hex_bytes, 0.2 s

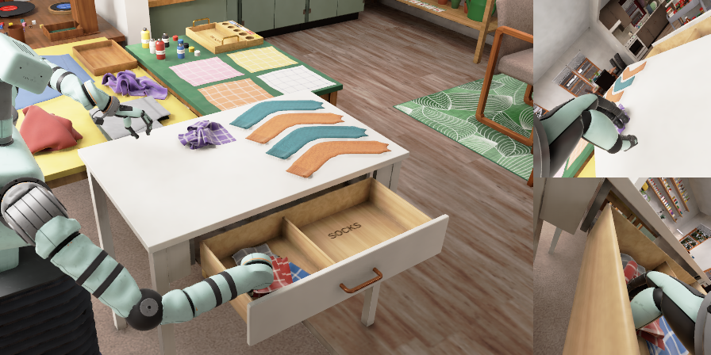R -22 1131 1154, -5 100 6, 4 -5 100, 24, tips 12 21 104, 18 58 105, 3 58 106. L -376 892 1600, 25 96 8, -92 26 -30, 23, tips 13 -22 105, 18 -57 105, 3 -57 105. Base. Camera 1853, 1 55 84, 100 -2 0

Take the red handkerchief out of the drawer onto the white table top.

7FC7FD82D800800800B27800800800800800800800800800800800800800800800B8D800800800800800800800800800800800800
